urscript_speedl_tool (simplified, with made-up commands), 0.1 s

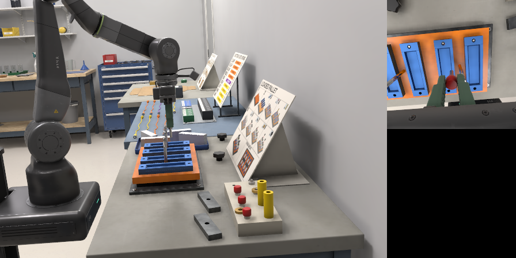R -89 273 1269, 0 100 0, 4 0 -100, 19. Base. Camera 454, -1 23 97, 100 6 0

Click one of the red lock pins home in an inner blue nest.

speedl(in_tool([-0.174, -0.191, 0.058, 0.00, 0.00, 0.00]), a=5)
rq_move(234)
set_base([0.000, 0.000, 0.00])
